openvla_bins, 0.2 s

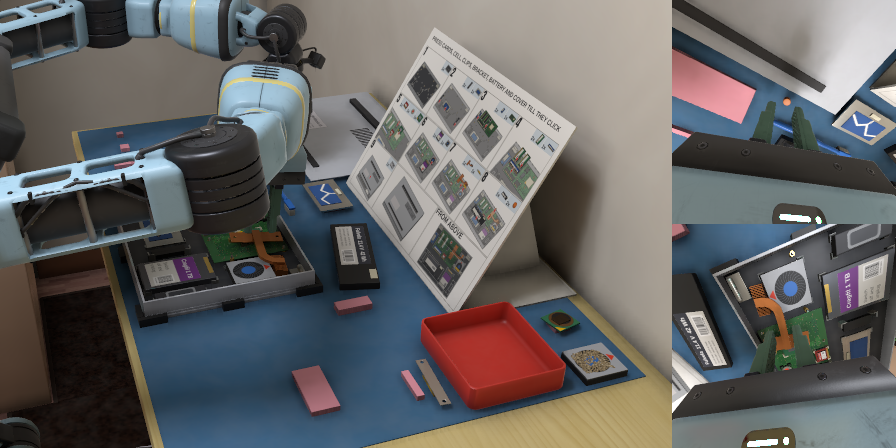R -111 -2 1334, -10 87 49, -97 2 -25, 24. L -91 -142 1623, -1 86 50, 58 42 -70, 24. Base. Camera 734, 1 -87 -50

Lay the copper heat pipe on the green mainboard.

129 131 130 128 128 128 56 128 128 128 128 128 128 56 128 128 128
